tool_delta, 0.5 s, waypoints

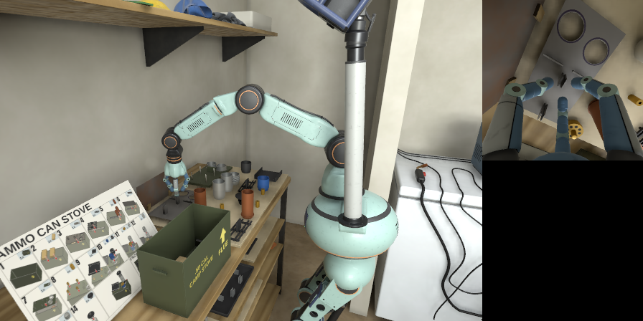R -278 565 1194, -3 98 17, 93 9 -36, 33, tips 0 -25 147, 21 12 147, -21 12 147. Base. Camera 659, 0 34 94, 100 0 0

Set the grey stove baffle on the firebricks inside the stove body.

R495505543500500500501t500500500i500500500m500500500 B500500500
